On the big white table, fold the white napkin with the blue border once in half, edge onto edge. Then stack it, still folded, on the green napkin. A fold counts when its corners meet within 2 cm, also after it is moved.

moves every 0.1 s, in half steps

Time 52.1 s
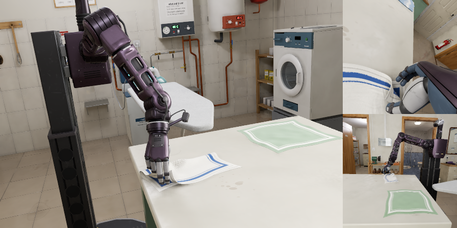C515 R486595448501599515490515402044t513511605i520568605m505567606r492534555l482533550e451492479

hold
hold
R500498502
R500496502
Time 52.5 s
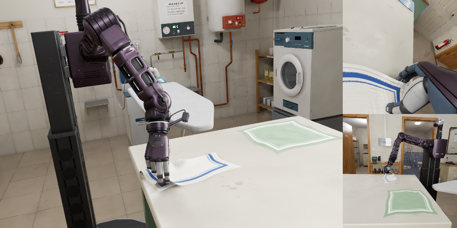C515 R486595448501599515490515402044t513511605i520568605m505568606r492534555l482533550e451492479

R500494502
R500492504
R500490504
R500484506494492500500
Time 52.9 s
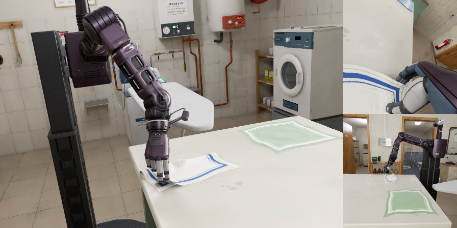C515 R486593448501599515490515402044t513511605i520568605m505568606r492534555l482533550e451491480

R499478510490484499500
R501472514486478499500
R501468516486476499500
R503466516484474499500e499468512
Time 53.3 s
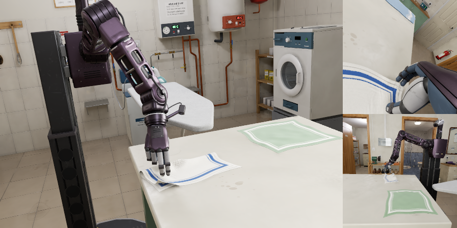C515 R486588450500600507503507400044t513511605i520568605m505568606r492534555l482533550e451486481

R503468514484474499500
R501480510
R500490506496494500500
hold
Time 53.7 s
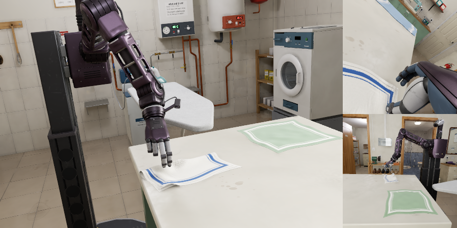C515 R486584452500600500514500401044t513511605i520568605m505568606r492534555l482533550e450482483

R500500502
hold
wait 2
R498500502
hold
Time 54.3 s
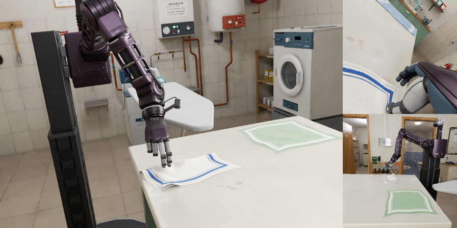C515 R486584451500600500514500401044t513511605i520568605m505568606r492534555l482533550e450482483

hold
hold
R511492511500484500500
R523486517500470500500
R529482522500462500500
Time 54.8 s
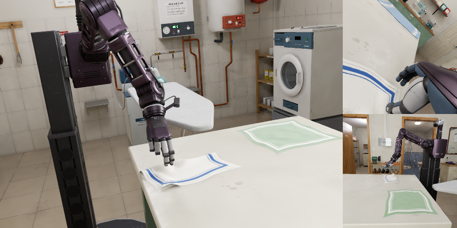C515 R488583453500600500524500403044t513511605i520568605m505568606r492534555l482533550e450481483

R529480522500460500500
R529480522500460500500
R529482522500462500500
R529482522498462500500
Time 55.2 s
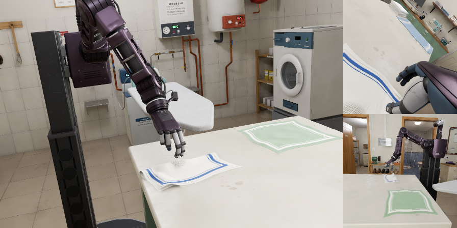C515 R494580457500600500548500412044t513511605i520568605m505568606r492534555l482533550e448478484

R529482522500462500500
R529482522500460500500
R529482520500460500500
R531480520500460500500
